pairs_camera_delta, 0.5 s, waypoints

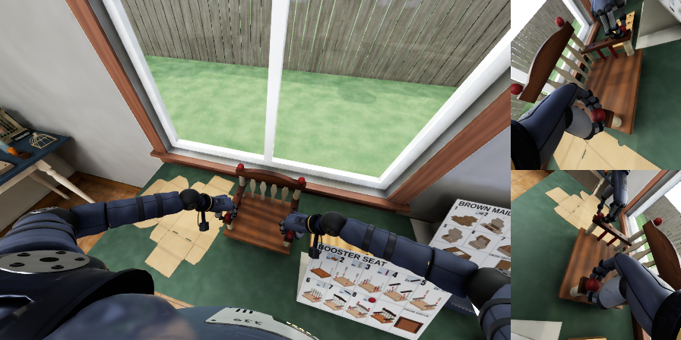R 141 259 700, 1 65 76, -85 -39 35, 23, tips 15 28 124, 23 65 125, 6 65 125, -10 43 56, -22 42 51. L -121 201 750, -1 65 76, -91 32 -28, 23, tips 14 -28 124, 23 -66 125, 6 -66 124, -10 -43 56, -22 -42 51. Base. Head 14 49. Camera 877, 0 -65 -76

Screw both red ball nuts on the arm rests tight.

R: position x=-1 y=+1 z=+0 rotation rx=+0.8 ry=+27.8 rz=+33.0 grip=-13 thumb thumb_x=+2 thumb_y=+2 thumb_z=-1 index index_x=+0 index_y=-1 index_z=-1 middle middle_x=+0 middle_y=-2 middle_z=-1 ring ring_x=+0 ring_y=-2 ring_z=+4 little little_x=+1 little_y=-1 little_z=+3 | L: position x=+0 y=+0 z=+0 rotation rx=-0.4 ry=+27.4 rz=+31.6 grip=-15 thumb thumb_x=+2 thumb_y=-11 thumb_z=-3 index index_x=+0 index_y=+4 index_z=-1 middle middle_x=+0 middle_y=+4 middle_z=-1 ring ring_x=+0 ring_y=+0 ring_z=+0 little little_x=+0 little_y=+0 little_z=+0 | base forward=+0 left=+0 turn_left=+0.0 | head pan=+0.1 tilt=+0.0
